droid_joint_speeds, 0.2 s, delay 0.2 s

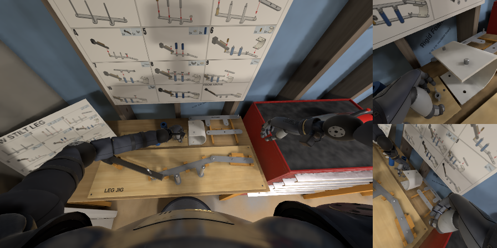R joints 16 108 -45 127 95 -19 -2, 385 -363 251, -1 9 -100, 90 43 3, 3, tips 15 38 125, 21 56 125, 4 56 125, -13 57 122, -28 58 109. L joints 50 26 -91 82 17 -35 85, 540 8 20, -2 -34 -94, -98 17 -4, 35, tips 15 -13 125, 15 -81 126, 6 -44 75, -10 -40 66, -21 -39 59. Torso joints 851. Base. Camera 124 -3 721, 59 -3 -80, -4 -100 0

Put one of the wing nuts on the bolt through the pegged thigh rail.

[0.00, 0.00, 0.00, 0.00, 0.00, 0.00, 0.00, 0.97, 0.000, 0.000, 0.000, 0.000, 0.000, 0.000, 0.000, 0.000, 0.000, 0.000, 0.000, 0.000, 0.000, 0.000, 0.000, 0.00, 0.00, 0.00, 0.00, 0.00, 0.00, 0.00, 0.72, 0.000, -0.013, 0.000, 0.000, 0.017, 0.000, 0.000, 0.000, 0.000, 0.000, 0.000, 0.000, 0.000, 0.000, 0.000, 0.000, 0.000, 0.000, 0.00]
